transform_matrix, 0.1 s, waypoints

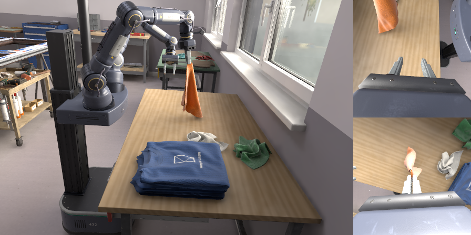R 521 -11 1158, 15 6 -99, 36 -93 0, 3. L 421 272 1020, -1 -60 -80, -100 2 0, 49. Base. Camera 425 -1348 1421, 4 91 -41, 100 -1 7
right matrix: 0.919 0.364 0.152 0.521 0.358 -0.931 0.063 -0.011 0.165 -0.003 -0.986 1.158; gripper: 0.003
left matrix: -0.019 -1.000 -0.011 0.421 -0.798 0.022 -0.602 0.272 0.602 -0.003 -0.798 1.020; gripper: 0.049
base: 0.000 0.000 0.000

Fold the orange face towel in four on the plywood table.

right matrix: 0.991 0.086 0.104 0.520 0.083 -0.996 0.035 -0.012 0.107 -0.026 -0.994 1.184; gripper: 0.000
left matrix: -0.019 -1.000 -0.012 0.424 -0.766 0.022 -0.643 0.266 0.643 -0.003 -0.766 1.017
base: 0.000 0.001 0.000
